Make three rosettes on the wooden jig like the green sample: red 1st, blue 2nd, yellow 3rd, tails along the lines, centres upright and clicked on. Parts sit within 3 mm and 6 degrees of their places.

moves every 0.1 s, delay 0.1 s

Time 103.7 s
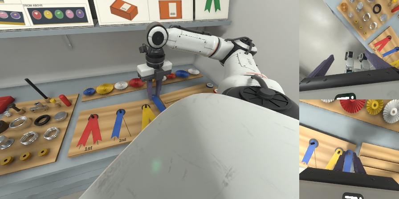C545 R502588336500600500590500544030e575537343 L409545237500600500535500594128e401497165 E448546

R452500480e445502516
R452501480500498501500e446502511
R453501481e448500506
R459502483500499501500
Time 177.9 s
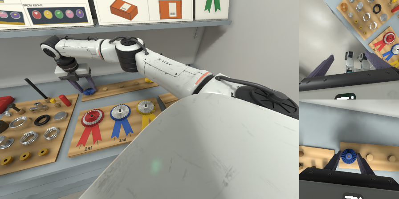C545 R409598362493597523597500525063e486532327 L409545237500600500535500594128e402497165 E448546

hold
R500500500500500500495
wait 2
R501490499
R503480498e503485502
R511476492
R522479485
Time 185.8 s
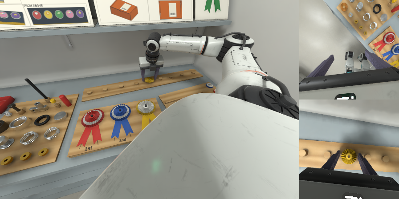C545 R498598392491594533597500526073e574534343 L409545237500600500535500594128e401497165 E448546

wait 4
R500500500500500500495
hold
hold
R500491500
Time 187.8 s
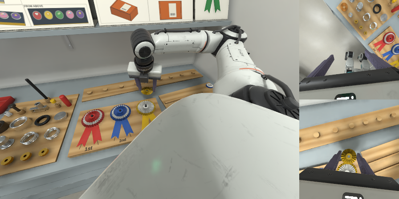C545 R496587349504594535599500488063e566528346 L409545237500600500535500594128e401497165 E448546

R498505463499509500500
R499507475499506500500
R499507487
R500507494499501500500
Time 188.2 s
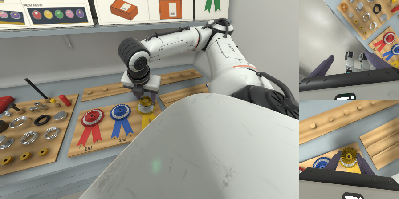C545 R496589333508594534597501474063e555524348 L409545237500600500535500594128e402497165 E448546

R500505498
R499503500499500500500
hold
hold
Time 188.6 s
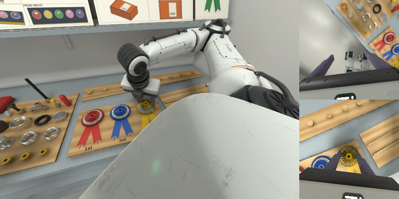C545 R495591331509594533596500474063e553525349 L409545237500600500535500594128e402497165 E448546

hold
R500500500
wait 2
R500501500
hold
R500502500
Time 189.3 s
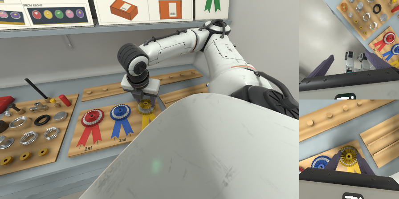C545 R495591331509594533596500474063e554525349 L409545237500600500535500594128e402497165 E448546

R500504500
R501506500
R501506500
R500506500
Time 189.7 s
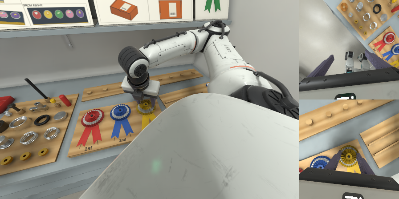C545 R496593331509594533596500474063e554526349 L409545237500600500535500594128e402497165 E448546

R500504500
hold
hold
R500500500500500500510
hold
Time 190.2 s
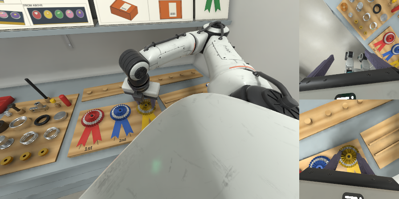C545 R496595331509594533596500474063e553526349 L409545237500600500535500594128e402497165 E448546

hold
hold
R500498500
R500491500
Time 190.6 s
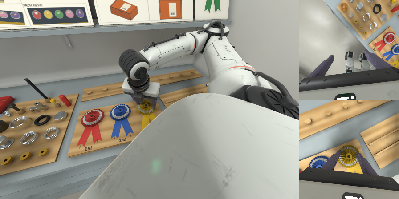C545 R496595331509594533596500474073e553526349 L409545237500600500535500594128e402497165 E448546

R503485502500500500481
R513485509
R525488517500499500500
R536491523498497500500
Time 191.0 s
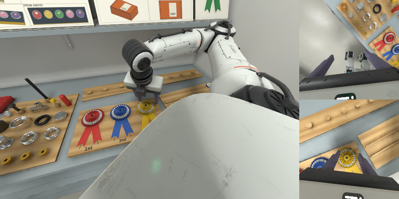C545 R500589334509594533597500474067e558526348 L409545237500600500535500594128e402497165 E448546

R544494525496494499500
R548498523495492499500
R549501519495491500500
R551502516495491499500e549531456
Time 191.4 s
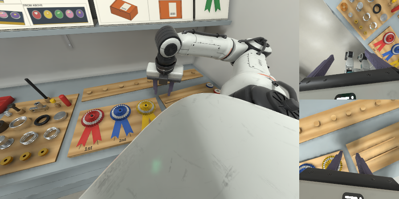C545 R519587344505596527599499484054e585535337 L409545237500600500535500594128e401497165 E448546

R551502514495492499500e542525454
R551503512494492499500e537514453
R553502511494491499500e532501452
R553500511495491499500e526492455
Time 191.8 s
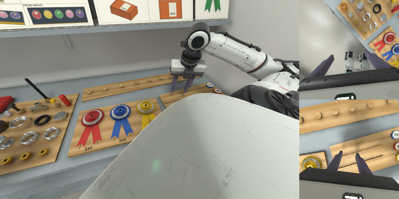C545 R541588350502598518600499497054e605545316 L409545237500600500535500594128e401497165 E448546

R553499511495492499500e521482459
R552499511495492499500e515475465
R552500511495491499500e511478471
R553503511495491499500e506490479
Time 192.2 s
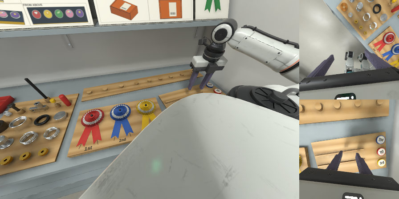C545 R564588355500599510600499510054e615539298 L409545237500600500535500594128e402498165 E448546

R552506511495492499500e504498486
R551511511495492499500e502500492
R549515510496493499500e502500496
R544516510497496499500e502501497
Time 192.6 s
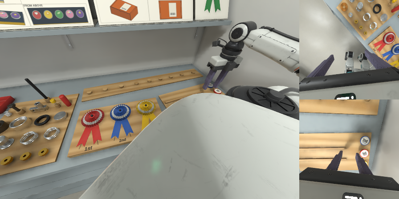C545 R587591360499600502597500522054e617536291 L409545237500600500535500594128e401497165 E448546

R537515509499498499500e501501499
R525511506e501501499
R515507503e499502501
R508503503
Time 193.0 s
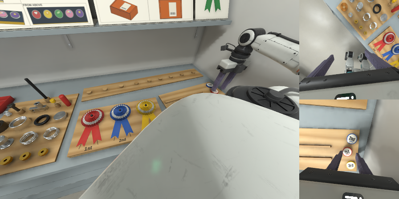C546 R601596363500600500597500525054e617537290 L409545237500600500535500594128e402497165 E448546

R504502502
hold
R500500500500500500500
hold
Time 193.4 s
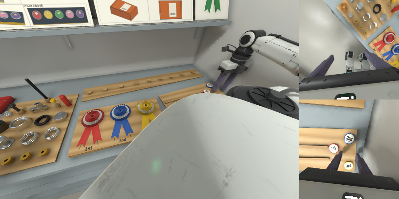C545 R603598364500600500597500525054e617537290 L409545237500600500535500594128e401498165 E448546

hold
R500491500 L499507505
R499481500500499500500 L499516511
R495473499500498500500 L498526518
R490471497500497500500e499485502 L497534525
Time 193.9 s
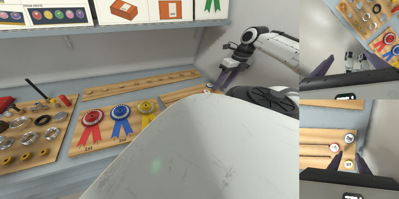C545 R603593364500600500597500526054e617536291 L408548239500600500535500594128e401498167 E448546

R477478493500496500500e499484501 L496539528
R464487488499495500500e499489501 L496538528
R456493485499495500500e499495503 L497533525
R452496484500494500500e498494505 L498526520
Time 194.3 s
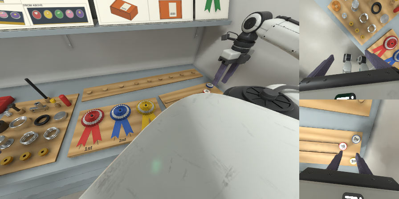C545 R593583361500600500595500531054e617531291 L407564251501600499535500594128e398503177 E448546

R450497484500494501500e497487506 L498518513
R450497484500494501500e496489510 L499511508
R449497484500494501500e495498517 L499506505
R449497484499494501500 L500503503
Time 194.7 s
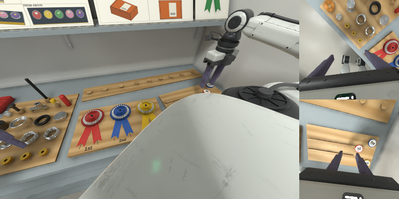C545 R572582354501600501592499540054e616527294 L406573257500600500535500594128e396505183 E448546

R449497485499494501500 L500501501
R450497484499494501500
R450497484500494501500
R450497484500494501500 L500500500
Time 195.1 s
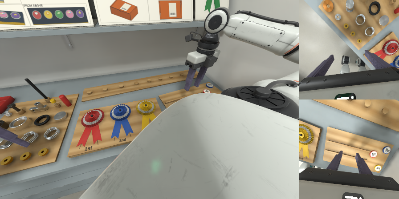C545 R550580346501600500588499548054e611527306 L406574258500600500535500594128e396506183 E448546

R450497484499494501500e474510543
R450497484499494501500e466513546
R449497484500494501500
R449498484500494501500
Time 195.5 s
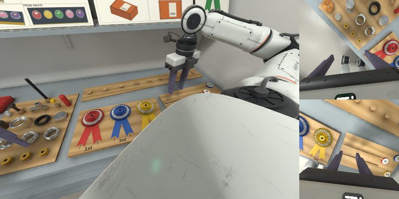C545 R528579339500600500583499556054e599530325 L406574258500600500535500594128e396506183 E448546

R450497484499494500500
R450497484499494500500e441514536 Le500500501
R450497484500494501500
R450496484500494501500e441503521 Le500500501
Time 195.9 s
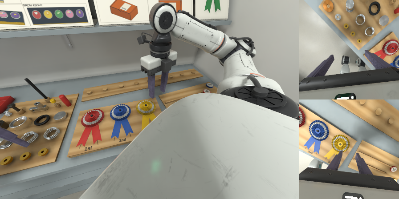C546 R506578332501600500578500563054e574537343 L406574258500600500535500594128e396506183 E448546

R450497484500494501500e443494515
R449497484500494501500e448485509 Le500499500
R450497483500494501500e452477504
R450497484500494501500e454476500
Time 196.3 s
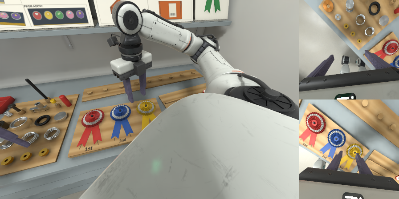C545 R484577325501600500572499570054e549536350 L406574258500600500535500594128e396506183 E448546

R450497484500494501500e452481496
R451497484499494501500e456481493
R456497486499494501500e461485491
R464497489500495501500e467492491
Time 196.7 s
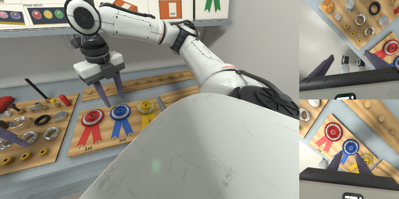C545 R462575317501600500565499576054e527526348 L406574258500600500535500594128e396506183 E448546

R475499492
R484500495500499502500
R491500498
R495499499
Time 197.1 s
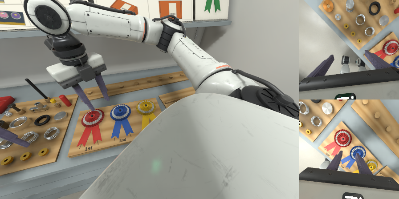C545 R450574313501600500562499579054e516524345 L406574258500600500535500594128e396506183 E448546

hold
R499500500
hold
hold
R510501503
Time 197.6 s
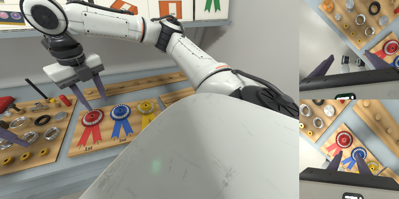C545 R449574313500600500562500579054e515523345 L406574258500600500535500594128e396506183 E448546

R521502507
R533503512
R543503516500501499500
R548503517
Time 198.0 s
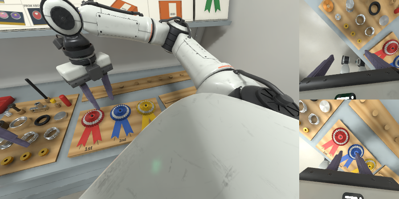C545 R457575316499600500562500579054e524525347 L406574258500600500535500594128e396506183 E448546

R549504517500501500500
R550504518499502500500
R550504518499502499500
R550504518
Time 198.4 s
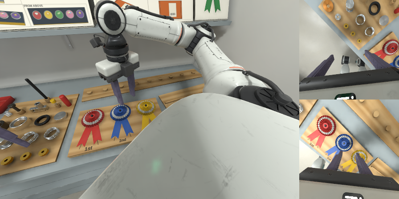C545 R478577324499600500563501577054e547529350 L406574258500600500535500594128e396506183 E448546

R550504517500501499500
R549503517500501499500
R549504518500502499500
R550504518
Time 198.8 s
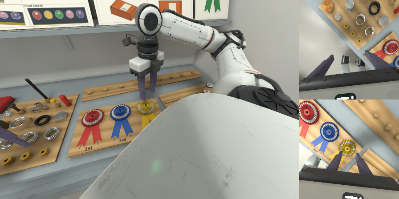C545 R500578332499600500565501576054e572533344 L406574258500600500535500594128e396506183 E448546

R550504518500501499500
R549504518500501499500e542509468
R549504517501502499500e536512467 Le500502500
R550504517e532507465
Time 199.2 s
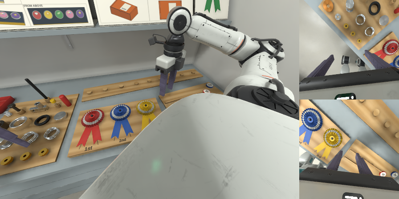C545 R522580340499600499566501575054e593536330 L406574258500600500535500594128e396506183 E448546

R549504518500501499500e531499463
R549504518500502499500e527489461 Le500499499
R550503518e523482461
R550503517e519475461
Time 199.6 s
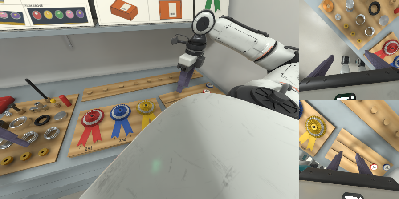C545 R544582348499600499568501573054e607536314 L406574258500600500535500594128e396506183 E448546

R549504518501501500500e513479467
R549505518501502499500e509488474
R548506518e506497482
R544511516500501499500
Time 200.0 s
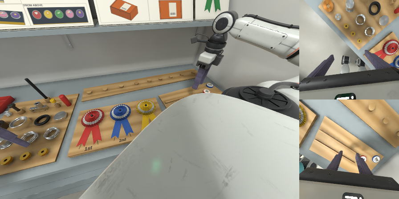C545 R566583356500600500569500572054e614528299 L406574258500600500535500594128e396506183 E448546

R539516514
R530521510500501500500
R520523507
R510519504501501499500
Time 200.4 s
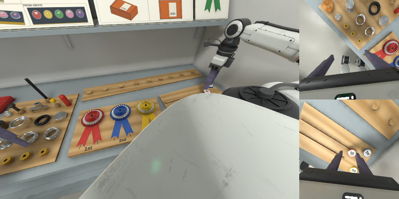C545 R583590362499600499570501571054e615529295 L406574258500600500535500594128e396506183 E448546

R504514502
R501509501
R500505500
hold
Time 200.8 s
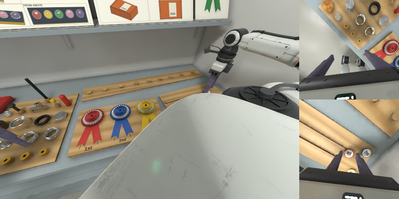C545 R586597363500600500571500570054e616529294 L406574258500600500535500594128e396506183 E448546

R500501500
hold
R500500500
hold
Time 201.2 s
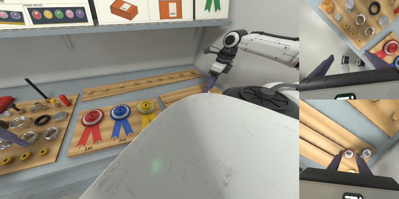C545 R586597363500600500571500570054e616529294 L406574258500600500535500594128e396506183 E448546

hold
R500506499
R500511499
R500510500
R500506500
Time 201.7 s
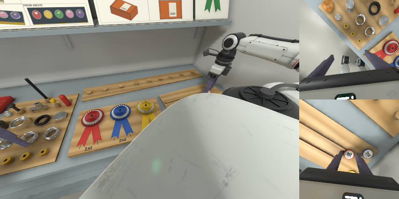C545 R586600363500600500571500570054e616530294 L406574258500600500535500594128e396506183 E448546

R500503500
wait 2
R500500500500500500460
R500500500500500500460
R500500500500500500460
hold
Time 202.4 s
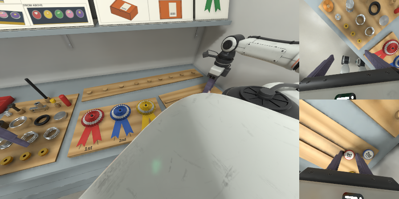C545 R586601363500600500571500570054e616530294 L406574258500600500535500594128e396506183 E448546

R500500500500500500460
R500500500500500500490
R500494500500500500490
R500485500500500500490e500500500
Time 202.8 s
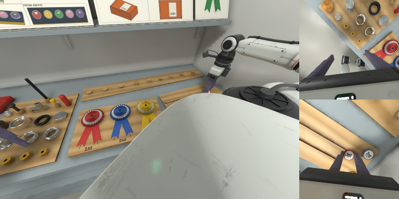C545 R586601363500600500571500570043e616530294 L406574258500600500535500594128e396506183 E448546

R495477498500501500500
R486473495500502500500
R475476492500503500500
R464485489500503500500
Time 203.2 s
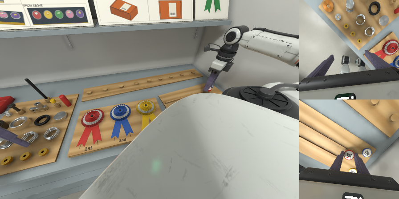C545 R583593362500600500572500569043e616529294 L406574258500600500535500594128e396506183 E448546

R456493486499503500500e496502514
R450498484499503501500
R448500484499504501500
R448500484500504501500
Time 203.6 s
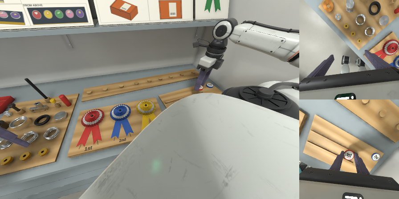C545 R564588356501600500575499566043e614528300 L406574258500600500535500594128e396506183 E448546

R448500483500504501500
R448500483499504501500e482506535
R448500484499504501500e477509539
R448500484500504501500
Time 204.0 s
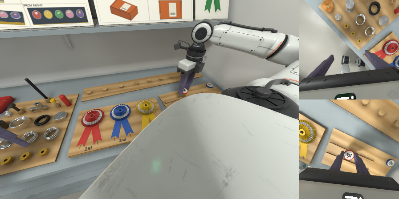C545 R542588348501600500579499561043e607529313 L406574258500600500535500594128e396506183 E448546

R448501483500504500500
R448500484500504501500
R448500484499504501500
R448500483499504501500
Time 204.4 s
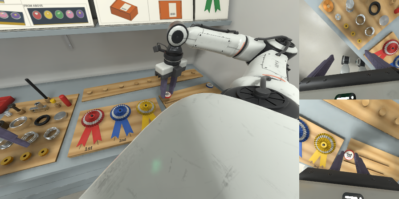C545 R519588341501600501583499556043e592534332 L406574258500600500535500594128e396506183 E448546

R448500483500504500500
R448500484500504501500
R447500484500503501500
R448500484500503501500e442506515
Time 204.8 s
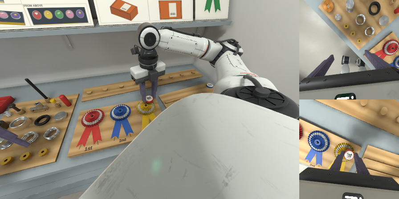C545 R496588334501600500586500551043e567540346 L406574258500600500535500594128e396506183 E448546

R448500483500504501500e442501509
R448500483500504501500e444494504
R448500484500504501500e447493500
R448500484500504501500e448491496
